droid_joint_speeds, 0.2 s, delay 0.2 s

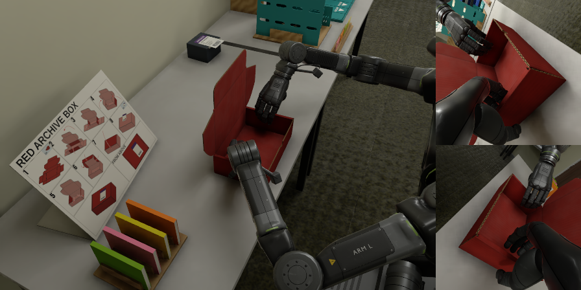R joints 75 35 -51 87 90 -80 -49, 563 -127 848, 14 0 -99, 3 100 0, 40, tips 15 20 124, 21 74 125, 4 74 125, -13 75 122, -28 77 110. L joints 72 43 -57 98 80 -61 -50, 580 129 828, 42 1 -91, -5 100 -2, 39, tips 15 -20 124, 21 -74 125, 4 -74 126, -12 -74 122, -28 -77 109. Torso joints 176. Base. Camera 255 804 1647, 35 -63 -69, -89 -46 -3

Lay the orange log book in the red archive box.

[0.13, 0.01, 0.06, 0.07, 0.11, -0.17, 0.12, 0.58, 0.000, 0.000, 0.000, 0.000, 0.000, 0.000, 0.000, 0.000, 0.000, 0.000, 0.000, 0.000, 0.000, 0.000, 0.000, 0.29, -0.12, 0.06, -0.20, 0.30, -0.46, 0.21, 0.59, 0.000, 0.000, 0.000, 0.000, 0.000, 0.000, 0.000, 0.000, 0.000, 0.000, 0.000, 0.000, 0.000, 0.000, 0.000, 0.000, 0.000, 0.000, 0.00]
